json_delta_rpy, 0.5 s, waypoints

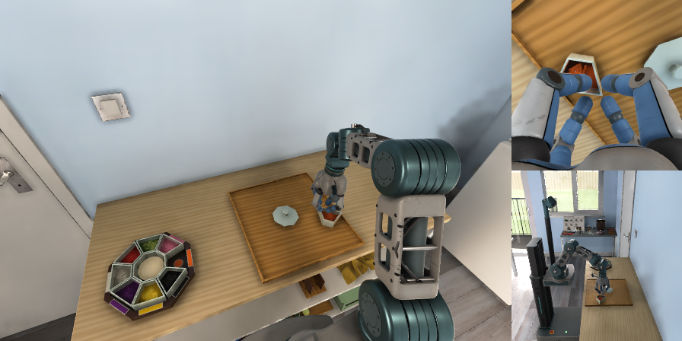R 456 -284 88, -1 1 -100, 96 28 0, 23, tips 0 -22 158, 21 0 157, 0 21 157, -21 0 157. Base. Camera 20 134 724, 71 -26 -65, -34 -94 0

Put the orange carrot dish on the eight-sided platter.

{"arm": {"position": {"x": 3.9, "y": -39.8, "z": -11.2}, "rotation": {"roll": -0.6, "pitch": -0.2, "yaw": -9.1}, "thumb": {"thumb_x": 0.0, "thumb_y": -0.2, "thumb_z": 0.1}, "index": {"index_x": 0.4, "index_y": 0.0, "index_z": 0.1}, "middle": {"middle_x": 0.0, "middle_y": 0.4, "middle_z": 0.1}, "ring": {"ring_x": -0.1, "ring_y": 0.0, "ring_z": -0.6}}}
